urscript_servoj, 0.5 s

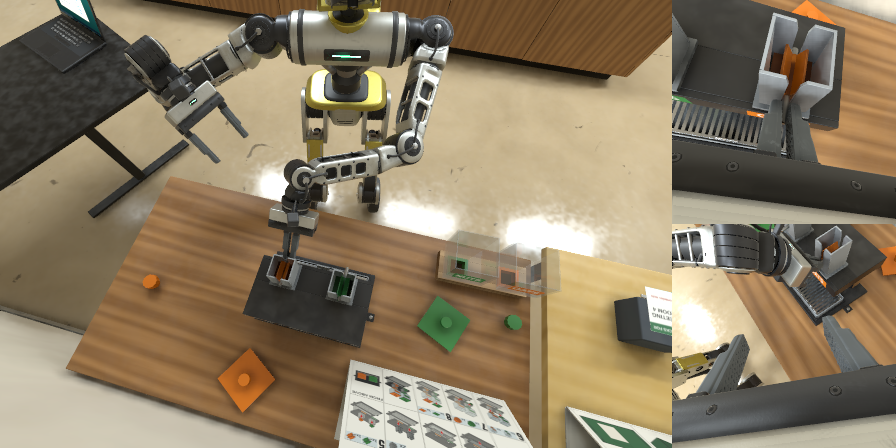R joints 48 60 -2 117 102 -98 -7, 401 -256 378, 41 58 -71, 82 -58 0, 78. L joints 68 -9 -66 66 22 -77 54, 595 -126 196, 69 -14 -71, -20 -98 0, 7. Torso joints 368. Base. Camera 814 6 933, -38 -2 -92, -4 100 -1
servoj([0.8390, 1.0528, -0.0420, 2.0459, 1.7772, -1.7060, -0.1302]) # right
rq_move(75) # right
servoj([1.1919, -0.1641, -1.1465, 1.1524, 0.3789, -1.3509, 0.9485]) # left
rq_move(240) # left
set_torso([0.368])
set_base([0.000, 0.000, 0.0000])

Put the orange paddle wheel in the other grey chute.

servoj([1.1915, -0.1642, -1.1472, 1.1525, 0.3810, -1.3549, 0.9459]) # left
rq_move(206) # left
set_base([0.000, 0.000, 0.0001])
